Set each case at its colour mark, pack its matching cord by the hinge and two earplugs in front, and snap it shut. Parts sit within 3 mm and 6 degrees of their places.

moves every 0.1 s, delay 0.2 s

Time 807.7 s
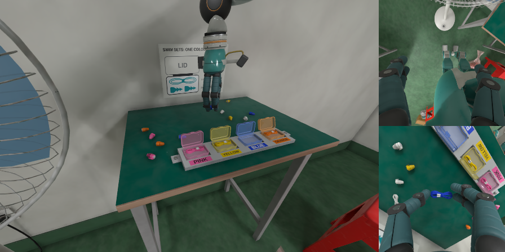C531 R521539348507600495456498410042t500469645i512525645m488529646e580447331 L443484225500600500571500571126t500575645i512426647m488426647e411412158 E455531

R539504470500533500500
R533515474500528500500
R519524485499517500500
R506527495
R500519500
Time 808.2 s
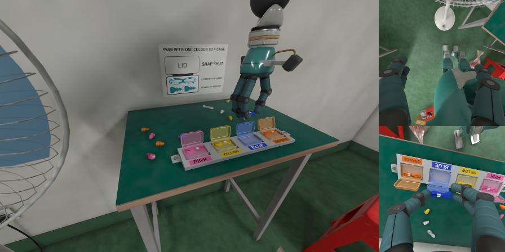C531 R541540332502600492413498451041t500469645i512525645m488529646e602446318 L443484225500600500571500571126t500575645i512426647m488426647e411412158 E455531

hold
Rt500505499i500499500m500493499
hold
R500501500
R500510499
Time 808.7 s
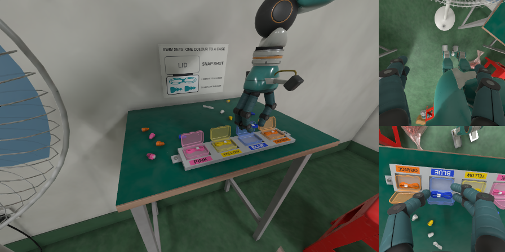C531 R543547330502600491410498456041t500469645i512525645m488529646e601447320 L443484225500600500571500571126t500575645i512426647m488426647e411412158 E455531

R501518498501500499500
R501518499
R500512500
R500506500
hold
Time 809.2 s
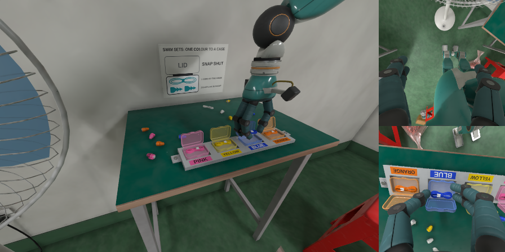C531 R543553330503600492410499456040t500469645i512524645m488529647e598449322 L443484225500600500571500571126t500575645i512426647m488426647e411412158 E455531

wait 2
Rt500502499m500497499
Rt500499500m500500501
Rt500498500i500502500m500502500
Rt500497500i500503500m500503500
Rt500496500i500505500m500504500
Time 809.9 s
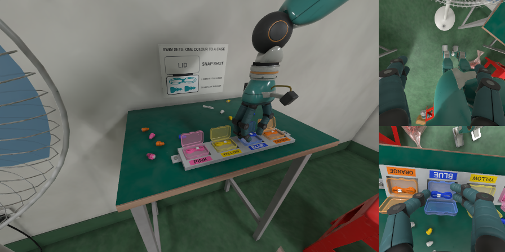C531 R543555330503600492410499456041t500469645i512524645m488529647e598449323 L443484225500600500571500571126t500575645i512426647m488426647e411412158 E455531

Rt500493500i500511501m500507500
Rt500495500i500510501
Ri500508501
hold
hold
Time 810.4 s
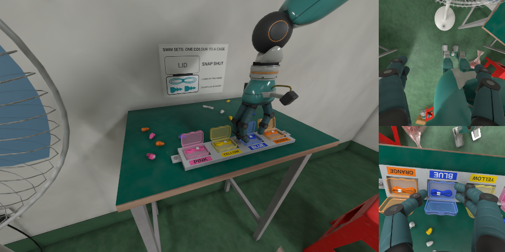C531 R543555330503600492410499456054t500463645i512532646m488535647e598449323 L443484225500600500571500571126t500575645i512426647m488426647e411412158 E455531

hold
Ri500501500
R500497500
R500492500
R499487500
R499483500
R500485500
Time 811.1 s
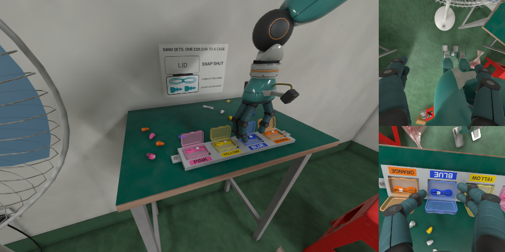C531 R543553330503600492410499456059t500461645i512537647m488537647e598449322 L443484225500600500571500571126t500575645i512426647m488426647e411412158 E455531

hold
hold
hold
R500493500t500508500i500492500m500491500
R500485501t500512500i500488500m500488500
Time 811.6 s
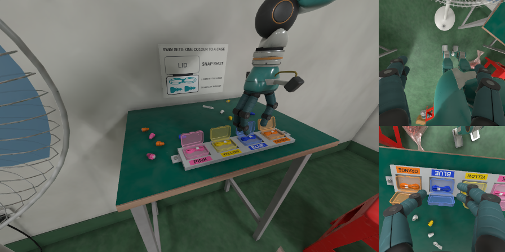C531 R543548330503600492410499456059t500461645i512538647m488537647e601448320 L443484225500600500571500571126t500575645i512426647m488426647e411412158 E455531

R500478505t500508500i500493500m500493500
R501475513501499501500t500507499i500494499m500494499
R502482532503498502500t500502500i500497500m500497500
R502492549504498503500t500506499i500495499m500494499
R503501556504498504500t500514496i500488497m500488497
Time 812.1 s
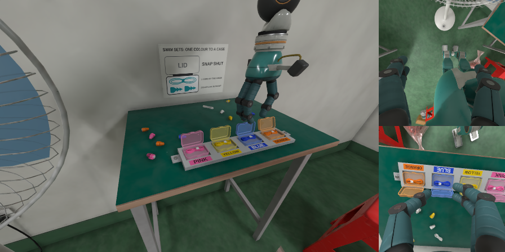C531 R543539333502600492411498455040t500471645i512528647m488528647e604446317 L443484225500600500571500571126t500575645i512426647m488426647e411412158 E455531

R503506558505498504500t500502500i500497500m500497500
R503508558505497504500t500496502i500502501m500503501
R503508557505497504500e479503515
R503508557505498504500e477503516
R503508558505498504500e475505517
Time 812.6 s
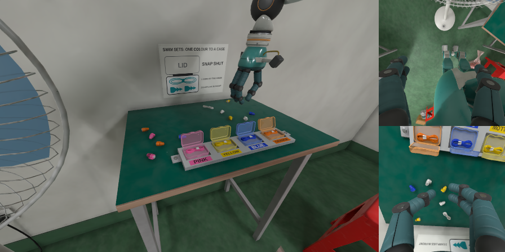C531 R544539362495600500413496451027t500478644i512522646m488521646e599447321 L443484225500600500571500571126t500575645i512426647m488426647e411412158 E455531

R504510557505497504500
R504509557505497504500
R504512554505498504500
R503515551505498504500
R503518540504499503500
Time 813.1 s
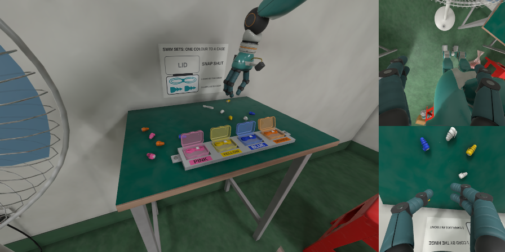C531 R546544393487599507416493447033t500474646i512524646m488524647e585452330 L443484225500600500571500571126t500575645i512426647m488426647e411412158 E455531

R502519527503499502500
R502513514
hold
hold
hold
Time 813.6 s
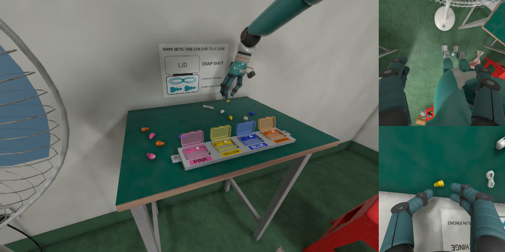C531 R546552411482598512417491444033t500474646i512524646m488524647e572467336 L443484225500600500571500571126t500575645i512426647m488426647e411412158 E455531

R501509502500500500500
R501517503
R501517502
R501510501
R500505500
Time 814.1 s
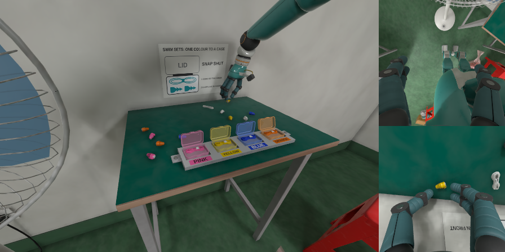C531 R547555412482598512417492444033t500474646i512524646m488524647e570471337 L443484225500600500571500571126t500575645i512426647m488426647e411412158 E455531

hold
Rt500499500
hold
Rt500504500i500496500m500496500
Rm500495500
Rt500504500i500495500m500495500
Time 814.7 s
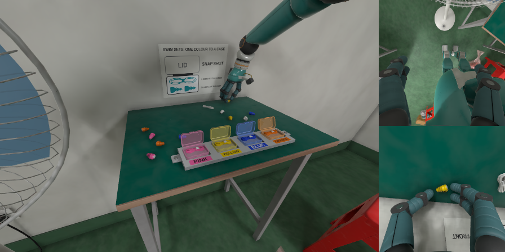C531 R547557413482597513417492444033t500475645i512524646m488524647e569473337 L443484225500600500571500571126t500575645i512426647m488426647e411412159 E455531

Rt500505500i500495500m500495500
Rt500505500i500495500m500495500
Rt500505500i500496500m500496500
Rt500502500i500500501m500499500
Rt500502499i500499499m500499499
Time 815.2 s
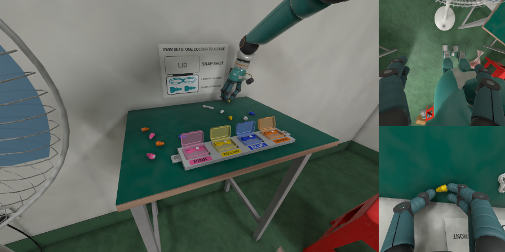C531 R547557413482597513417492444022t500479645i512518646m488518647e569473337 L443484225500600500571500571126t500575645i512426647m488426647e411412159 E455531

hold
Rt500503499i500498499m500498499
Rm500499500
Rt500502500
hold
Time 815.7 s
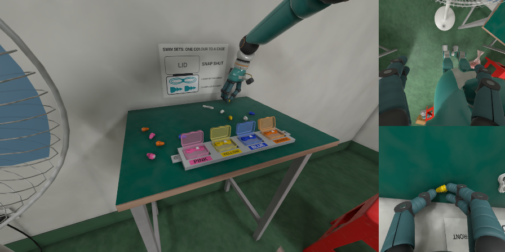C531 R547558413482597513417492444018t500481645i512517646m488515646e569473337 L443484225500600500571500571126t500575645i512426647m488426647e411412158 E455531

hold
hold
hold
hold
R500499499
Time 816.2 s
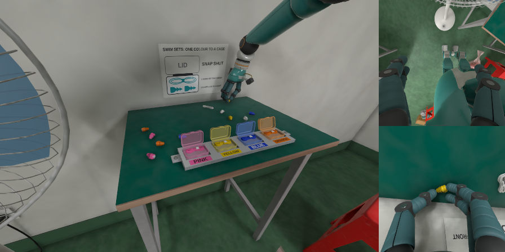C531 R547558413482597513417492444017t500481645i512517646m488515646e569473337 L443484225500600500571500571126t500575645i512426647m488426647e411412158 E455531

R500497499
R501495497
R502496492
R504498488
R504499487
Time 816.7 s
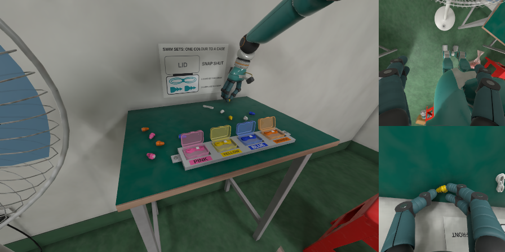C531 R547556412482597513417492444017t500482645i512517646m488515646e571471337 L443484225500600500571500571126t500575645i512426647m488426647e411412158 E455531

R504501488
R503504490
R502505494
R501505498
hold
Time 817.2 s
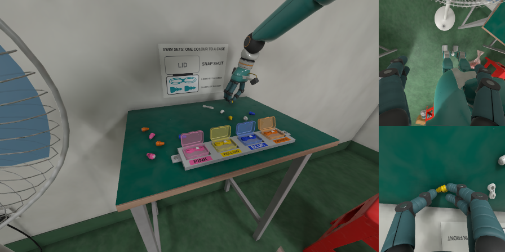C531 R549557406482597513417492444017t500482645i512517646m488515646e578465335 L443484225500600500571500571126t500575645i512426647m488426647e411412158 E455531

hold
hold
Ri500499500
Rt500499500i500501500m500501500
Rt500498500i500502500m500503500
Rt500496500i500504500m500504500
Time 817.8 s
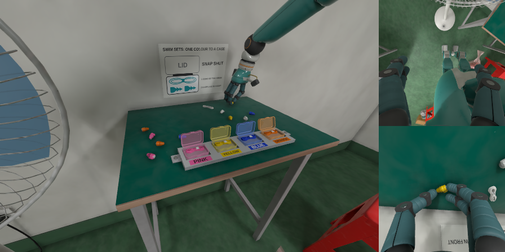C531 R549558405482597513417492444017t500482645i512517646m488515646e578466335 L443484225500600500571500571126t500575645i512426647m488426647e411412158 E455531

Rt500495500i500505500m500505500
Rt500492501i500506500m500507501
Rt500491501m500506501
Rt500491501
Rt500492501m500503500
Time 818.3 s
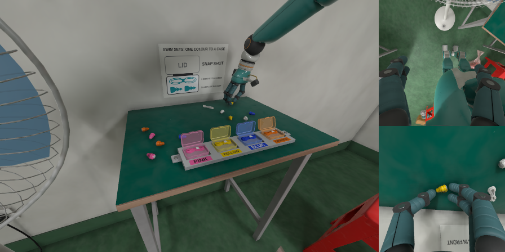C531 R549558405482598513417492444024t500479644i512521646m488519646e578466335 L443484225500600500571500571126t500575645i512426647m488426647e411412158 E455531

Rt500493501
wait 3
Rt500497502
hold
hold
R501500500t500497501
R501497500
R501493501t500498501
